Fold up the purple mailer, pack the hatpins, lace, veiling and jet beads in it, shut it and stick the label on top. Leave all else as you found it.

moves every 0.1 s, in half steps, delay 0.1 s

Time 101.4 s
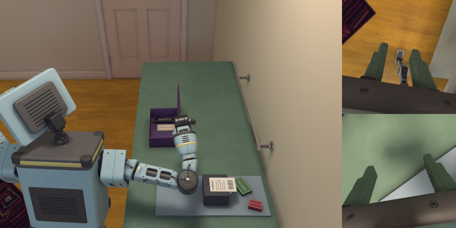C540 R524827562512599511588494453072e523802485 L313825629500599514600500497034e257774567

R540498486501538496500e499482488
R540502486499538496500e499484490
R540498486500538494503
R540500486500536494500e499484496
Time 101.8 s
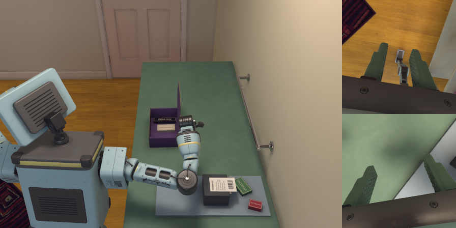C540 R533827559518598507571492430072e522798483 L313824629500599514600500497034e257774567

R540498486501536496500
R541500484501538496500
R539498484501538496500
R539500484501536496500e500484500
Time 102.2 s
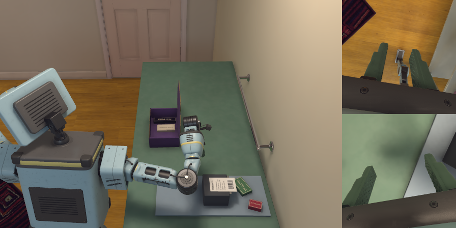C540 R541827556523597502549490413075e522796482 L313824629500599514600500497034e257774567

R540500486501536496500
R539498484500538494500
R539498484500538494500
R539500484501536496500
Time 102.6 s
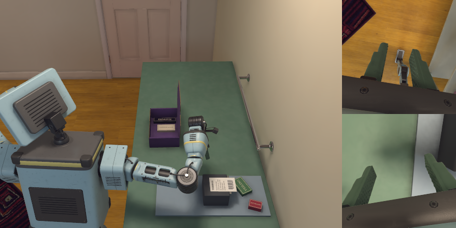C540 R550826552526596495522489403075e522794482 L313824629500599514600500497034e257774567

R539500484501536496500
R539498484501538496500
R537498485499538496500
R537500485498536494500
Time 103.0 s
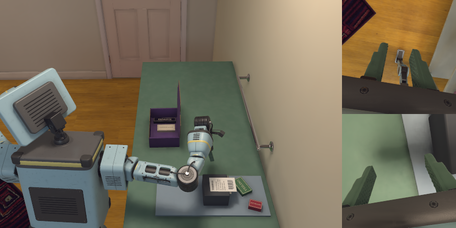C540 R558826549527596488495489401075e523793484 L313824629500599514600500497034e257774567

R537500485500536494500
R539498484501538496500
R537498485501538496500
R537500485500536494500
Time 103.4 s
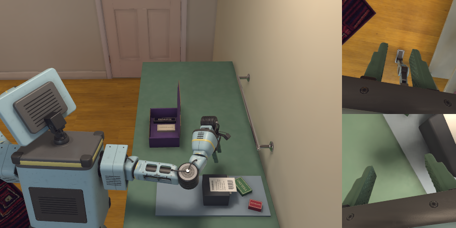C540 R566826546526595481467490406075e524793488 L313824629500599514600500497034e257774567

R537500485500536494500
R537498485501536496500
R537498485501536496500
R537500485501538496500
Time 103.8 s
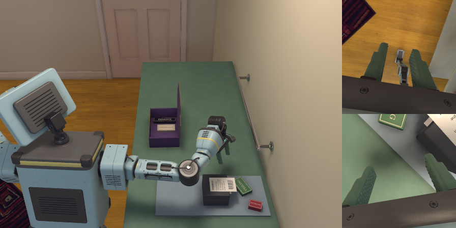C540 R575826542523594474442492419075e524792492 L313824629500599514600500497034e257774567

R535500485501538496500
R535500485498536494500
R535502485498536494500
R536514481501534496500
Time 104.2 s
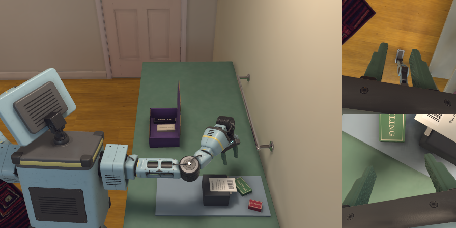C540 R582825539518593468422494438075e525792498 L313824629500599514600500497034e257774567

R535528477501530496500
R525538478499518496500
R512540484499506498500
R505524490
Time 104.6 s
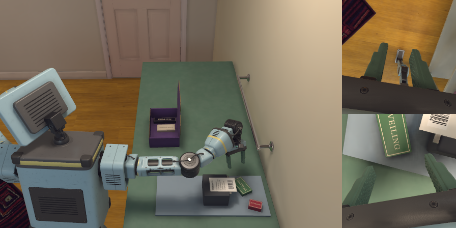C540 R589831535514593465411496455075e525792503 L313824629500599514600500497034e257774567

R501508498
hold
hold
R507508494
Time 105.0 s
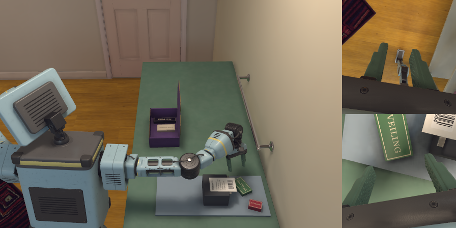C540 R590834533514593465410497456075e525793502 L313824629500599514600500497034e257774567

R513520488
R514534483
R511544482
R509550481
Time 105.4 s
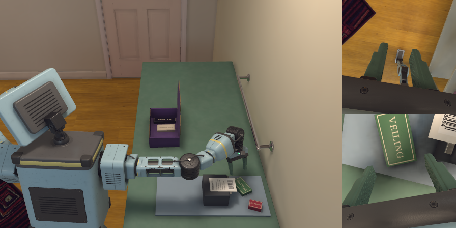C540 R592839531514593465410496456075e525793501 L313824629500599514600500497034e257774567

R507550481
R507550481
R508548483
R506538486
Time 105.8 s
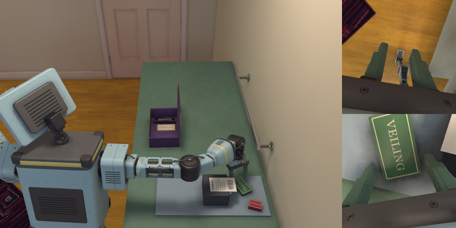C540 R594850527514593465410496456075e525793499 L313824629500599514600500497034e257774567

R505526490
R503514495
hold
hold
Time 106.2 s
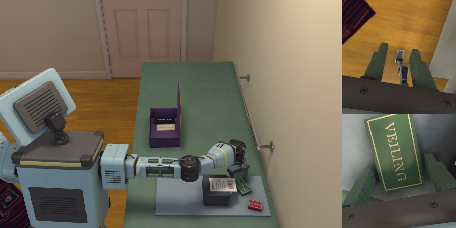C540 R594855525514593465410496456075e525794499 L313824629500599514600500497034e257774567

R500498500500500500485
hold
R500500500
R500502500
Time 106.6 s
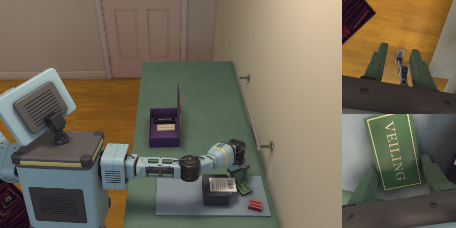C540 R594855525514593465410496456062e525794499 L313824629500599514600500497034e257774567

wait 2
R499502498
hold
R500498500
R496478507
R492454517
R490440522
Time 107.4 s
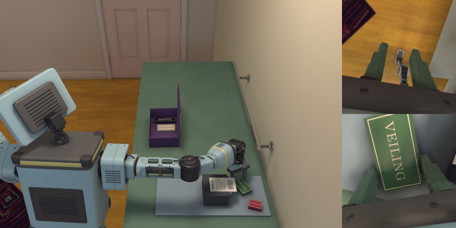C540 R594853525514593465410496456062e525794499 L313825629500599514600500497034e257774567

R492444521
R496466514
hold
R500500500
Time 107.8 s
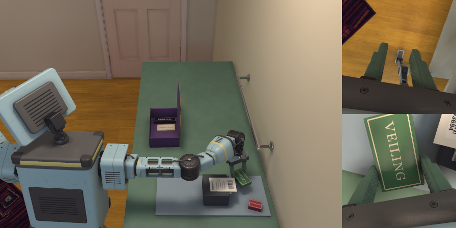C540 R593842529514593465410497456062e525793500 L313824629500599514600500497034e257774567

hold
R497500503500500500497
R482498518503494497497
R465494536505488494497
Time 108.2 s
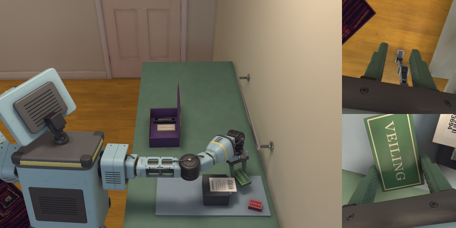C540 R592842530514593465411497455062e525793500 L313824629500599514600500497034e257774567

R443492553508482491497
R426490568510478491497
R416490569510476493497
R412490562508474493497
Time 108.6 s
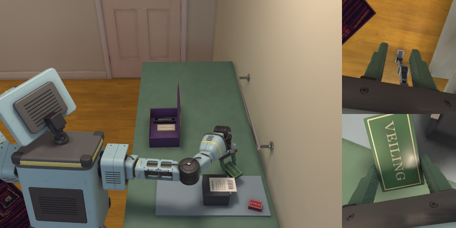C540 R579841542524593474418505443062e524791493 L313824629500599514600500497034e257774567

R407488551507472496497
R402488542505472496497
R396488531504472499497e496502478
R394488523502470499497e496508480
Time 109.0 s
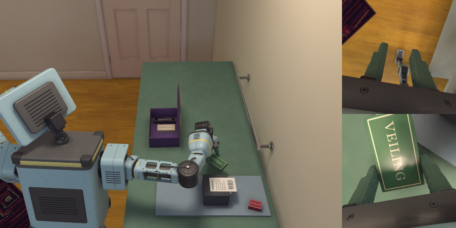C540 R559839553532593484432511428062e523790487 L313824629500599514600500497034e257774567

R393486519502470499497e497502488
R393488519500470500497e499500498
R393488519501470502497
R394486521502472501497
